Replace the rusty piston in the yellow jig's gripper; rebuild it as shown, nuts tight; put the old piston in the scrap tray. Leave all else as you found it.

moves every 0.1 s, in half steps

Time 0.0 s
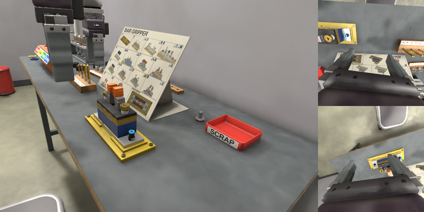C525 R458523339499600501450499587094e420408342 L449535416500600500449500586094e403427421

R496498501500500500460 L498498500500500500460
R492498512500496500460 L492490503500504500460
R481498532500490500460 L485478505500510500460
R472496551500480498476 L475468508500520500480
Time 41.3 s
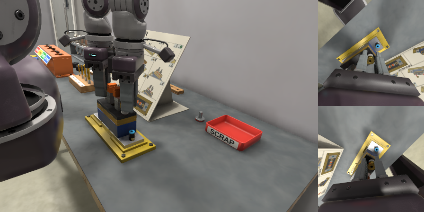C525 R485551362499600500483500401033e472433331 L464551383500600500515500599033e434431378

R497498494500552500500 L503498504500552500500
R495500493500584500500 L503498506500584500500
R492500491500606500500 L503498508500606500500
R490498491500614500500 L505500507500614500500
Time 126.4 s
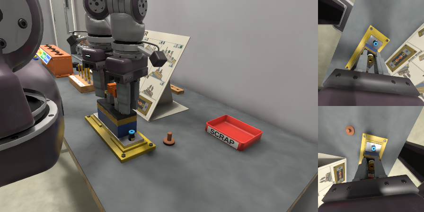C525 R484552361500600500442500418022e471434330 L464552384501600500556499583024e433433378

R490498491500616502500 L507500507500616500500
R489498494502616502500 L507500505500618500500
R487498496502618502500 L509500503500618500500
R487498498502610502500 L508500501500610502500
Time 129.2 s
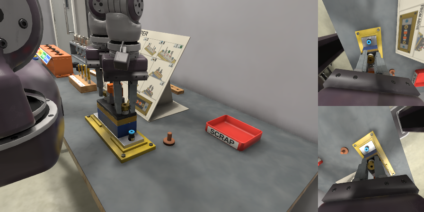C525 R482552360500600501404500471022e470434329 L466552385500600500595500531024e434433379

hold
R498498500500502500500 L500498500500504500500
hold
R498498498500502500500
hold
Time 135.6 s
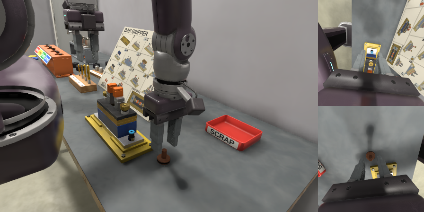C525 R508567345499600500421499439037e491444329 L449530398501600500579499561034e408422377

R502526500
R500520498
R500514500
R500508498
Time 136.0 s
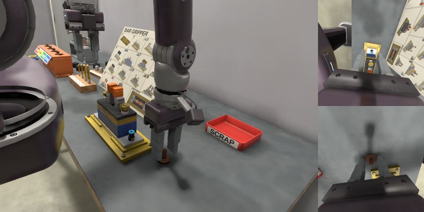C525 R508572346499600500421499439037e494448331 L449530398501600500579499561034e408422377

hold
R498500500
hold
R500498498500500500463
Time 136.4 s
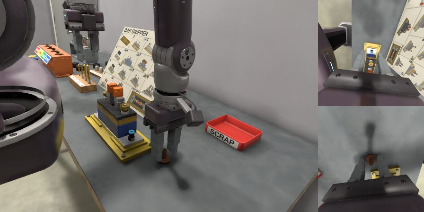C525 R508572346499600500421499439037e494448332 L449530398501600500579499561034e408422377

R500498498
hold
hold
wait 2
R498480500
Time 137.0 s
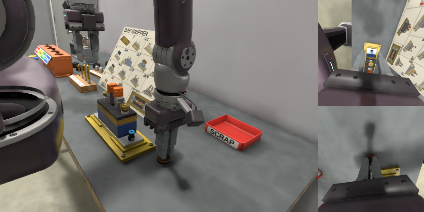C525 R508572345499600500421499439011e494448331 L449530398501600500579499561034e408422377

R500460500
R509444505
R522438512
R541450525500500500500
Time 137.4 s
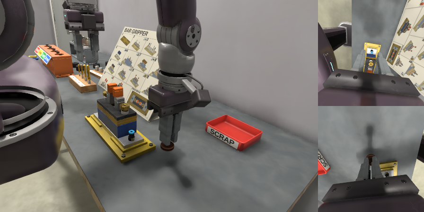C525 R510561347499600501421500439011e490441327 L449530398501600500579499561034e408422377

R561468538
R579484549
R589496556
R593500559
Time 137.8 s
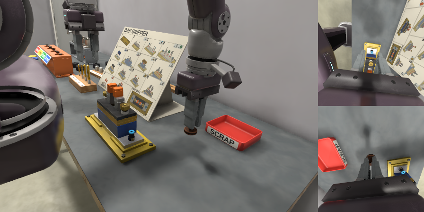C525 R524557356498600500421499439011e496444330 L449530398501600500579499561034e408422377

R593500559
R591498557
R591498557
R582500553501500496500
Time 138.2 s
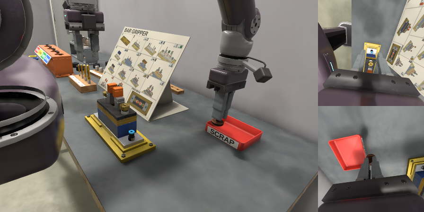C525 R544557369498600500421498439011e506455337 L449530399501600500579499561034e408422377

R570504543
R550506532
R532508521
R516508511
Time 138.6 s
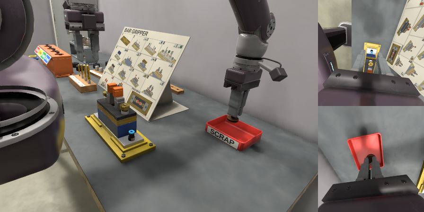C525 R558558378499600501421500439011e512465341 L449530399501600500579499561034e408422377

R505508503
hold
hold
hold
R500498500
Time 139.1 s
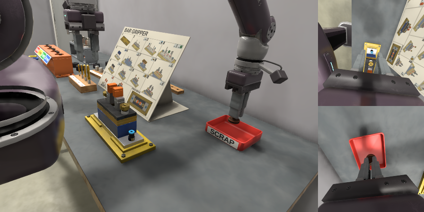C525 R559559378500600501421500439011e513466341 L449530398501600500579499561034e408422377

hold
hold
R498498498
hold
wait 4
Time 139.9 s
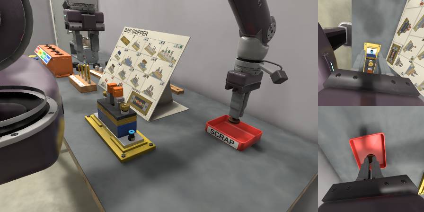C525 R559559379500600501421500439011e513467341 L449530398501600500579499561034e408422377

R498522498
R498544498
R498544500
R498530498
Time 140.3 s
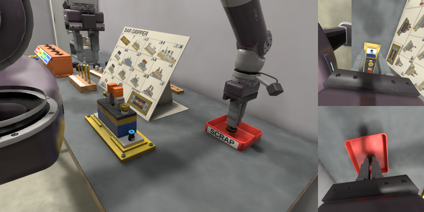C525 R559568379499600501421500439011e515471343 L449530399501600500579499561034e408422377

R498514498
hold
hold
hold
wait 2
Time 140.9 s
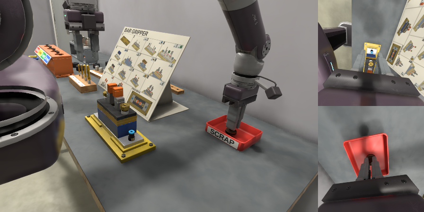C525 R559569379500600501421500439011e515472343 L449530398501600500579499561034e408422377

R500500500
R500504500
R498506498
R498506498
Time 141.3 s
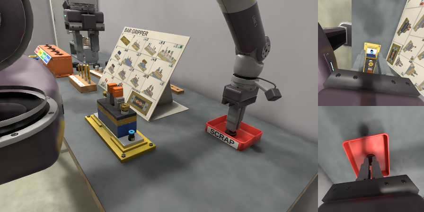C525 R559570379499600501421500439011e515473343 L449530398501600500579499561034e408422377

R498506498
R498498498
hold
hold
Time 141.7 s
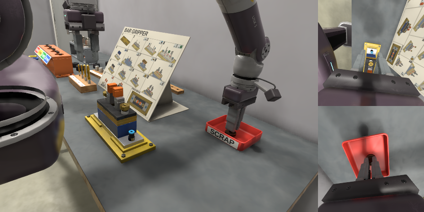C525 R559570378499600501421500439011e515473343 L449530398501600500579499561034e408422377

hold
hold
hold
R500498500500500500513
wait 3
